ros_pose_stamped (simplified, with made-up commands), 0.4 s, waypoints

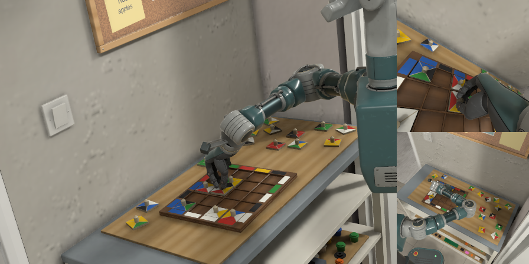R 527 -220 877, -1 0 -100, 78 -62 -1, 5, tips 15 35 124, 24 55 125, 6 56 125, -10 42 58, -22 41 52. Base. Camera 43 1323 1691, 30 -88 -37, -95 -26 -16
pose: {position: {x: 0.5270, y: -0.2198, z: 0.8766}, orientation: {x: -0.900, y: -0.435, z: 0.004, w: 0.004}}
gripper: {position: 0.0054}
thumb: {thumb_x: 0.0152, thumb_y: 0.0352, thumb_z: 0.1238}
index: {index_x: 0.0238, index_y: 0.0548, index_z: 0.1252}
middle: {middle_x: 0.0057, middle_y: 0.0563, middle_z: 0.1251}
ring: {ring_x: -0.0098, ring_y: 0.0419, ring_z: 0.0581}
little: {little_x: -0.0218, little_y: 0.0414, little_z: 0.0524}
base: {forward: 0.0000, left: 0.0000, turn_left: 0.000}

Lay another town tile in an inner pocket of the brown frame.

pose: {position: {x: 0.5275, y: -0.2200, z: 0.8701}, orientation: {x: -0.901, y: -0.434, z: 0.004, w: 0.004}}
gripper: {position: 0.0000}
thumb: {thumb_x: 0.0152, thumb_y: 0.0382, thumb_z: 0.1228}
index: {index_x: 0.0240, index_y: 0.0510, index_z: 0.1258}
middle: {middle_x: 0.0057, middle_y: 0.0552, middle_z: 0.1239}
ring: {ring_x: -0.0099, ring_y: 0.0419, ring_z: 0.0582}
little: {little_x: -0.0214, little_y: 0.0410, little_z: 0.0526}
base: {forward: -0.0007, left: -0.0001, turn_left: 0.000}
